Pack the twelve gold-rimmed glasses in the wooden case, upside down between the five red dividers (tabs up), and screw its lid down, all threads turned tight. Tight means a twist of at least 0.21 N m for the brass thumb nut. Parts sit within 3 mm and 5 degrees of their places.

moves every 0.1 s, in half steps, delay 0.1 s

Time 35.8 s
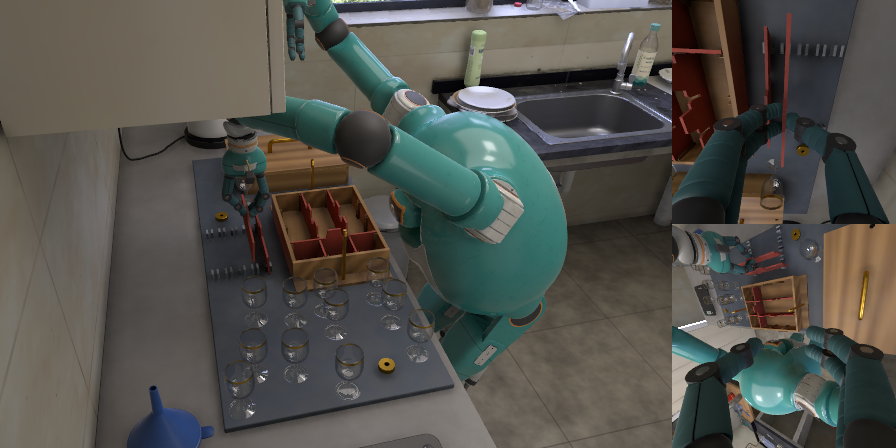C534 R486617593507587451487550586048t500467645i512532647m488532647e507627659 L463676520500600500402500478000t500509645i512492646m488493646e519612471

L537452522500542500500e518476501
L549480532500556500500e516482496
L554496535500562500500e511490493
L556502536501564498500e507494492
L556502536501564498500
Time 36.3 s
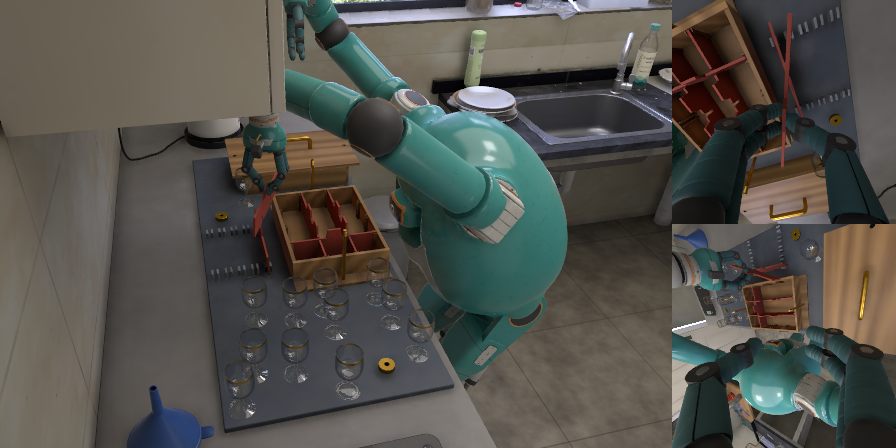C534 R486617593507587451487550586048t500467645i512532647m488532647e507627659 L476668528500600500404500529000t500509645i512492646m488493647e524607470

L555500538500564500500
L555502538500564500500
L555500538499566498500
L557500538497566497500
L557500538497564497500
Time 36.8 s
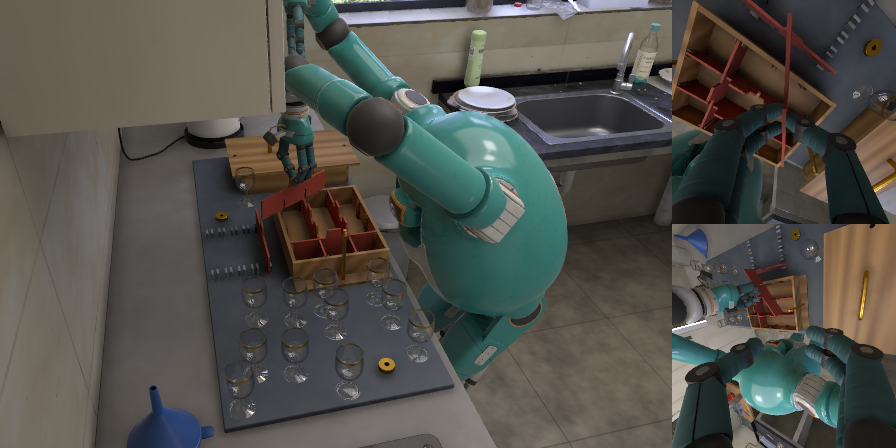C534 R486617593507587451487550586048t500467645i512532647m488532647e507627659 L490668537500600499434501575000t500509645i512492646m488493647e524607470

L553502537497560497500e497498522
L548506534495556496500e497498524
L538514526497542497500
L519526514499520498500
L505528504501506498500
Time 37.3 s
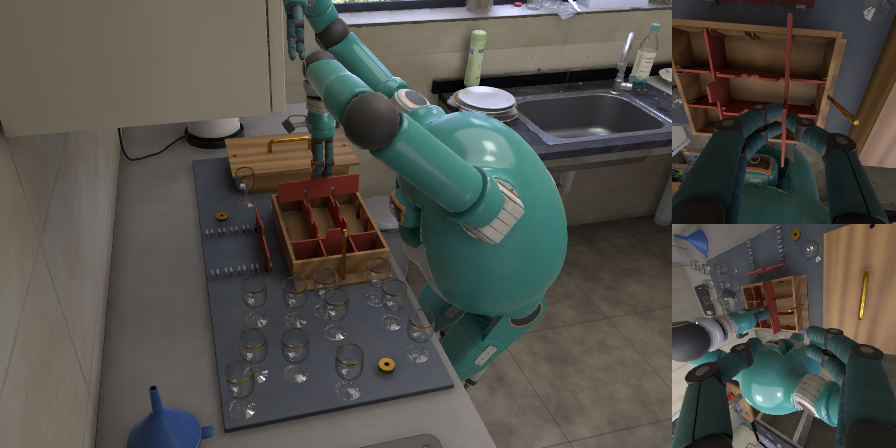C534 R487617593507587451487550586048t500467645i512532647m488532647e507627659 L502670546501600496476504597000t500509645i512492646m488493647e523607475

L500514500500502500500
hold
hold
L500500500
hold
